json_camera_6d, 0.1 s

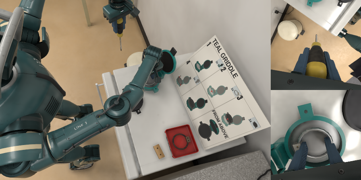R 67 -58 981, -4 44 90, -86 44 -25, 38. L -70 -269 827, -4 44 90, -80 53 -30, 29. Base. Camera 1743, 4 -43 -90
{"right": {"position": [0.067, -0.058, 0.981], "rotation": [0.506, 0.784, -0.360, -0.862, 0.441, -0.252], "gripper": 0.038}, "left": {"position": [-0.070, -0.269, 0.827], "rotation": [0.604, 0.724, -0.332, -0.796, 0.528, -0.295], "gripper": 0.029}, "base": [0.000, 0.000, 0.000]}

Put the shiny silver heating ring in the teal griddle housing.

{"right": {"position": [0.061, -0.061, 0.986], "rotation": [0.511, 0.783, -0.356, -0.859, 0.441, -0.261], "gripper": 0.046}, "left": {"position": [-0.070, -0.270, 0.827], "rotation": [0.604, 0.724, -0.333, -0.796, 0.528, -0.295], "gripper": 0.000}, "base": [0.000, 0.000, 0.000]}
